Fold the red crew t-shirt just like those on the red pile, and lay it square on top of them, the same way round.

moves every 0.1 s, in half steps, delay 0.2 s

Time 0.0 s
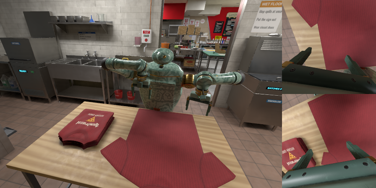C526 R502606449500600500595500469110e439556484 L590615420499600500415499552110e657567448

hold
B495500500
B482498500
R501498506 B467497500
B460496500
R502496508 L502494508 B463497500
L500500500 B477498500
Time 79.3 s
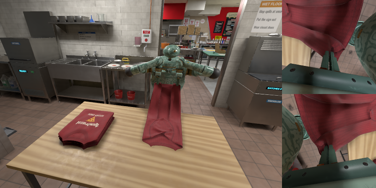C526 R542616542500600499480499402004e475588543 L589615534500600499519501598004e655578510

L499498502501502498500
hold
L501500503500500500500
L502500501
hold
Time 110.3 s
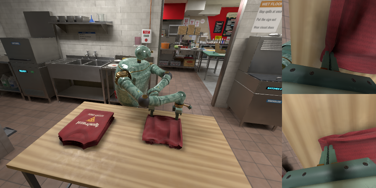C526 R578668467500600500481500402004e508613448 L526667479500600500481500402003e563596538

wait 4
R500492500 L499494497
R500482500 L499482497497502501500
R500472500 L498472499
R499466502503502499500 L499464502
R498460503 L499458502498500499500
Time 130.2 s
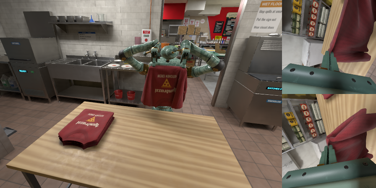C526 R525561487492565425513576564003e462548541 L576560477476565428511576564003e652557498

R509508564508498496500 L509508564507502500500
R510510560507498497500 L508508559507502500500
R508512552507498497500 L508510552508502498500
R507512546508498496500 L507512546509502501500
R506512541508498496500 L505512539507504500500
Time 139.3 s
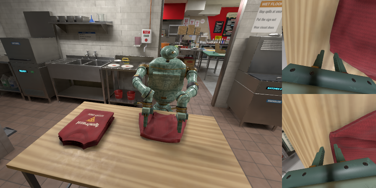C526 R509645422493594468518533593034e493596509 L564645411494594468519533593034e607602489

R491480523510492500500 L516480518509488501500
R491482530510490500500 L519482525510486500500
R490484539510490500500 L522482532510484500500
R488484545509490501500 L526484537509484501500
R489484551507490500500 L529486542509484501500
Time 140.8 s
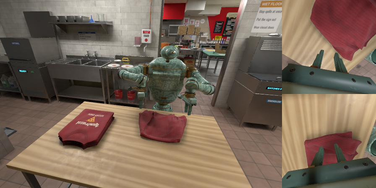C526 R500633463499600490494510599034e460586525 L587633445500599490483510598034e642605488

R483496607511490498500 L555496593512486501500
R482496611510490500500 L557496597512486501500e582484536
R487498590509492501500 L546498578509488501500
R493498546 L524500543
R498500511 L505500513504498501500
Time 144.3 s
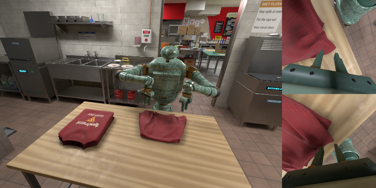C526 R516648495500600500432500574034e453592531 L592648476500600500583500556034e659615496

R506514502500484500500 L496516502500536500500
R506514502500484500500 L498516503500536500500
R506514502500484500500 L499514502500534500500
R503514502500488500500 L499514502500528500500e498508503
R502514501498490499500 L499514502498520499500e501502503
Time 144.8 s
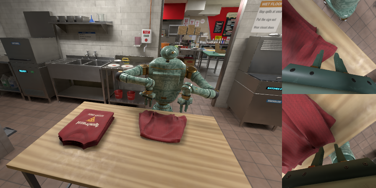C526 R518652496500600500422500563034e455594529 L591652476500600500597500526034e657620497

R500512500 L499512502498514499500
R502512501500496500500 L498512503500510500500
R502512501500496500500 L499512502500508500500
R502512501500496500500 L499512502500506500500
R500510500 L499510502500506500500
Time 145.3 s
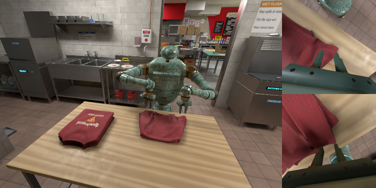C526 R519656496500600500418500557034e455595529 L591656477500600500599500510034e657622498

R502510501500498500500 L499510502500506500500
R502510501500496500500 L500510500500506500500
R500510500 L500510500500504500500
R500508500499498502500 L501508503500504500500
R502508501499498502500 L501508503500504500500
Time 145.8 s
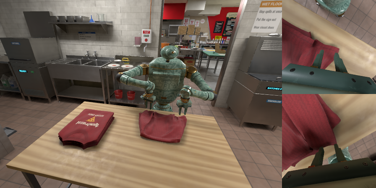C526 R519659496500600500416500555034e455597529 L590659476500600500600500505034e656625499

R502506501500498500500 L500506500500504500500
R500506500 L500506500500504500500
hold
hold
R501498503
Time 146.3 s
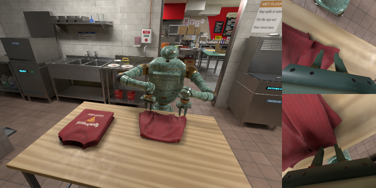C526 R519661495500600500416500554034e456598529 L590661476500600500600500501034e656627500

hold
R500500500 L500500500
R500508500 L502508501
R500518500 L502516501
R498526499 L503522502
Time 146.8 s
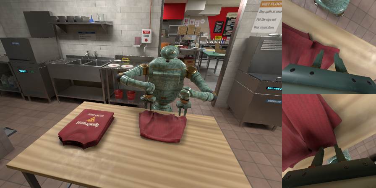C526 R519661495500600500416500554034e456598529 L590661476500600500600500501034e656627500

R498530499 L504524501
R498528499 L504524501
R500522500 L502520501
R500514500
L500504500
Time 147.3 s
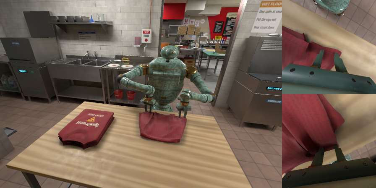C526 R519668495500600500416500554034e456602529 L591667476500600500600500501034e656631502

R500506500500500500503
R499506502500498500503
hold
R500506500502500501497
hold
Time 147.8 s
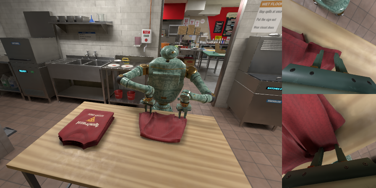C526 R519669495501600499415501553037e456603529 L591668476500600500600500501034e656632503

hold
hold
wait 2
R499506502502500501503
hold
hold
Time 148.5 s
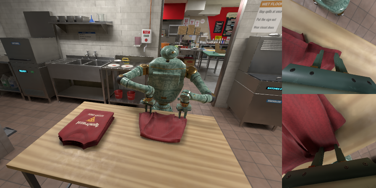C526 R519669495501600499415501553034e456603529 L591668476500600500600500501034e656632503

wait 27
R499504502
R499504502502500501490 L500504500500500500493
R499504502502500501490
R498504503501500503495 L499504502500500500494
R495504504
R495504504502500501490 L499504502500500500493
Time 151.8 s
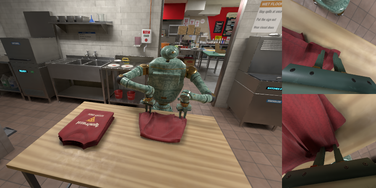C526 R519669495501600500415501553027e456603529 L591668476500600500600500502027e656632503

R495504504
R495504504500500500494 L499504502499502502494
R497502505
R497500505502500501497 L499504502500500500496
R495502504502500501500
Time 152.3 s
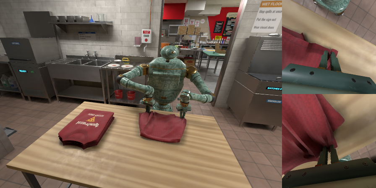C526 R518669496500600500415500553010e455603530 L591668476500600500600500501011e656632503

R496502502500500500504 L500504500502500501503
hold
hold
L502504501500500500497
R500500500500500500495
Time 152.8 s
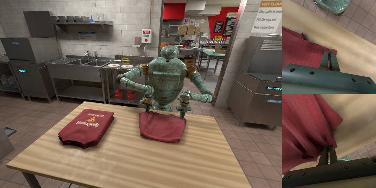C526 R517669496500600500415500553006e455603531 L591668476500600500600500501007e656632503

R499500502
hold
hold
hold
hold
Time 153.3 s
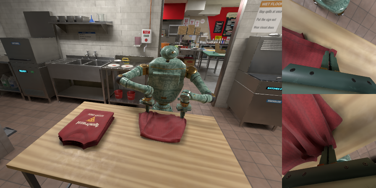C526 R517669497500600500415500553003e454603531 L591668476500600500600500501004e656632503

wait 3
R497490501 L499494502500498500500
R496480499500498500500 L499482502500496500500
R492470497500496500500 L498470499500496500500
R491464499 L498464496500496500500e499476484
R488460497502496501500 L497460493500496500500e497474483
R488456492500494500500 L496456492500494500500
R488454489500494500500 L497452491500494500500
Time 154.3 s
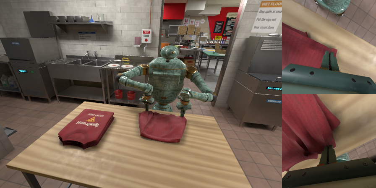C526 R516664496500600500415500552003e453599531 L591663476500600500600500504004e657628501

R487450487 L497448491500492500500
R488448482499498502500 L496446488500492500500
R490446479497500501500 L494444484499492502500
R490444476497504501500 L495444479496492502500
R489442470494508501500 L496442473494492501500e496446485
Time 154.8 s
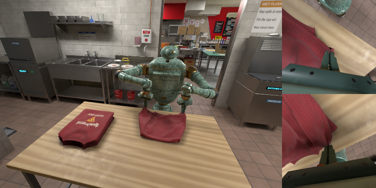C526 R512651493500600500413500549003e452592532 L590650473500600500600500510004e656617495

R489440463494508501500 L496440466494492501500e493446485
R488440458494508501500 L497440462493492503500
R484442453494510501500 L496442456493490503500
R482442449494510501500 L497442452494490501500
R483444447494508501500 L498442450494492501500e483450489
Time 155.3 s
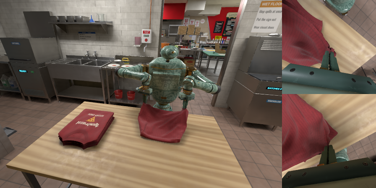C526 R509636484500600496415502553003e453584532 L589635466499600496599502517004e654605491

R481444443494508501500 L498444446494492501500e482450490
R481448443494508501500 L500448444493492503500
R481450443494508501500 L500450444493492503500
R482454444494508501500 L500454444494492501500
R484456445494508501500 L500456447496494499500
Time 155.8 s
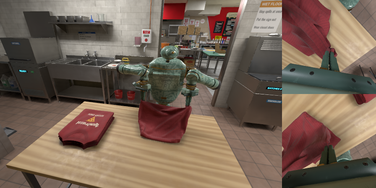C526 R504622470499600492420504560003e458576529 L588621452498600491597504524004e649593489

R483462450494506501500 L499462451496494502500
R486464454494504501500 L500466454496494502500
R488470458494504501500 L499472458496494499500
R488476465 L498474467496496499500
R492486480497504501500 L500484483
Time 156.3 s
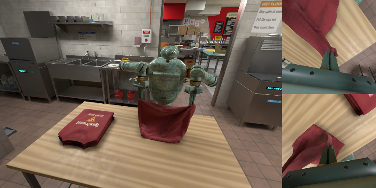C526 R500611456498599488423506564003e466570524 L588610438497599488595507530004e640586487

hold
hold
R501498503
hold
hold
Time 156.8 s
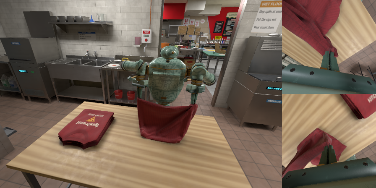C526 R498608451497599486425507566003e470568523 L588607434497599486595507531004e636584487

L500498500
L498498499
hold
hold
hold
